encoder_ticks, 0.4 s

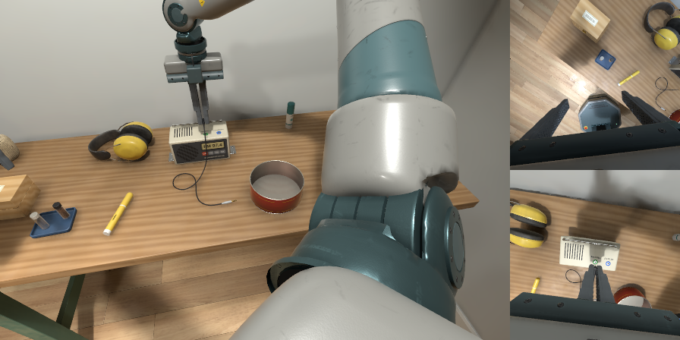R joints -34 127 20 101 -62 66 -112, 554 -484 145, 0 0 -100, -72 -70 0, 6. L joints 95 8 -66 83 92 -115 77, 602 -23 259, 0 0 -100, 0 -100 0, 128. Torso joints 608. Camera 102 -70 536, 40 -59 -70, -83 -56 0
1656,3496,2272,3194,1339,2802,778,6,3131,2134,1300,2988,3096,736,2920,128,608

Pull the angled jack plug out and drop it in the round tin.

1727,3478,2217,3257,1328,2798,923,0,3131,2134,1300,2989,3096,735,2921,128,608
